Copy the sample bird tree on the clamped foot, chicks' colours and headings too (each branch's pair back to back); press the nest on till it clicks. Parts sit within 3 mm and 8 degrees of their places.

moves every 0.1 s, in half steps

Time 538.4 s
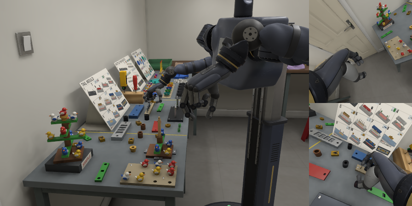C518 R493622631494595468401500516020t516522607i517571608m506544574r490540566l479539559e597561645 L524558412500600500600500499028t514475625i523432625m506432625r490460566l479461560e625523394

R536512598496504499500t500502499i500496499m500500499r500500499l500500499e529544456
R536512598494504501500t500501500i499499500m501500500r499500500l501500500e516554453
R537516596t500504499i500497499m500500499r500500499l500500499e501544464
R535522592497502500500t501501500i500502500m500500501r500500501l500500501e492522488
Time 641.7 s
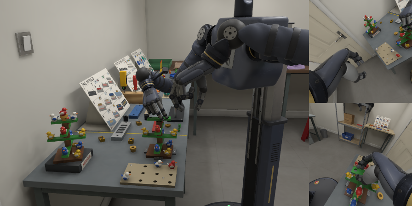C518 R504597512543588482488486402018t514528624i523559624m506563625r490543556l478542551e524590605 L519558428500600500598500481028t515475624i523432626m506431626r490460566l479461559e615522391

R501508498500500503500
R500508500
hold
R500502500
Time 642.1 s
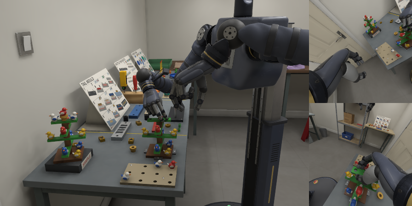C518 R504599512542589482488486402018t514528624i523559624m506563625r490543556l478542551e525590605 L519558428500600500598500481028t515475624i523432626m506431626r490460566l479461559e615522391

hold
hold
Rt499514496
Rt499507498i500499500m500494497
Rt500499500i500501500m500500501
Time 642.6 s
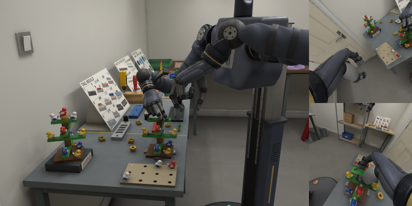C518 R504599512542589482488486402019t514527624i523559624m506564625r490543556l478542551e525590605 L519558428500600500598500481028t515475624i523432626m506431626r490460566l479461559e615522391

Rt500498500i500502500m500502500
Rt500498500i500504500m500503500
Rt500497500i500505500m500504499
Rt500495500i500508501m500506500r500498502l500499501
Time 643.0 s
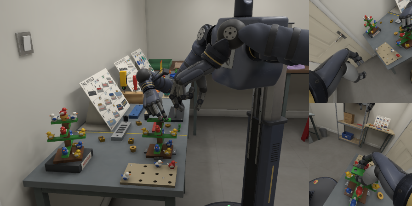C518 R504599512542589482488486402026t514524624i523564624m506567625r490543556l478542551e525590605 L519558428500600500598500481028t515475624i523432626m506431626r490460566l479461559e615522391

Rt500497500i500508501r500499504l501497503
Rr500497504l501498505
Rt501500500i501503500r500499506l500499503
Rr500499503l500500502
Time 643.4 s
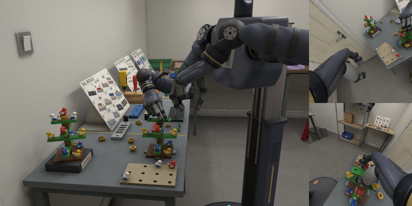C518 R504599512542589482488486402034t515522624i524571625m506571626r490540562l478539555e525590605 L519558428500600500598500481028t515475624i523432626m506431626r490460566l479461559e615522391

R500492500i500501500r500500502l500500502
R500476500t500499500i500501500m500501500r500500502
R496460502500502503500t500497500i500503500m500503500
R487452503503502505500r500500502l500500502e475488489
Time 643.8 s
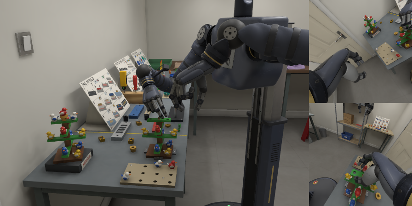C518 R504593513541590482488486402038t515520624i524573625m506573626r490540564l478539557e523589605 L519558428500600500598500481028t515475624i523432626m506431626r490460566l479461559e615522391

R464464506507502511500t500498500r500500502e466484487
R433486509507502516500t500501500m500499499l501500502
R414512512509502520500t500504500i500499500m500498499
R410528514510504522500t501509499i499497500m500496499r500500499l501500499
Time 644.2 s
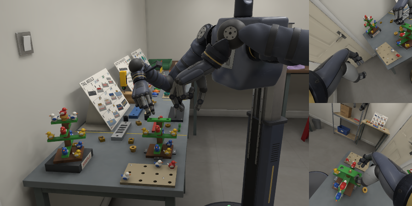C518 R489592515529595487488491401036t515522624i524573625m506573625r490540566l479539559e515585603 L519558428500600500598500481028t515475624i523432626m506431626r490460566l479461559e615522391

R416542513510504522500t500502500i500499500m500499500r499500500l500500501
R423552511509504523500t500507499i500497500m500497500r500500499l500500499
R437566510511504525500t499496501i500500501m500501501r500500501l500500501
R450578507511504525500i500501501m500502501
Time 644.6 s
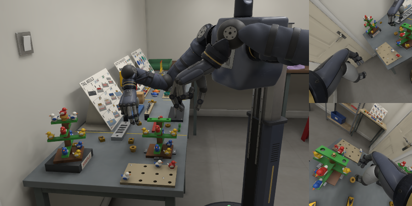C518 R472604517513599494486496401031t515525624i524572626m506571625r490540566l479539559e513583603 L519558428500600500598500481028t515475624i523432626m506431626r490460566l479461559e615522391

R468586504509504520500t500493500i500503500m500504500
R483586502509504518500t500496500m500503500
R496574499507502514500
R501552498502502510500
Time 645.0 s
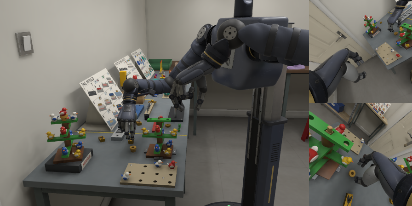C518 R468621518502600500484500401039t515520624i524574625m506574625r490540566l479539560e517586603 L519558428500600500598500481028t515475624i523432626m506431626r490460566l479461559e615522391

R503530500
hold
hold
R500500500
hold
